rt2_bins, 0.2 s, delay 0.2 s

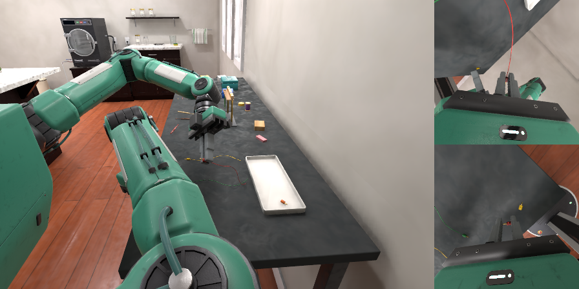R 391 101 44, 17 -7 -98, -69 -72 -7, 20. L 516 152 136, -9 -83 -55, 56 -50 66, 7. Camera 479 -327 436, 11 87 -48, 99 -13 -1

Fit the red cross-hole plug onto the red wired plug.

0 132 128 133 119 111 149 213 128 128 128 128 128 128 255
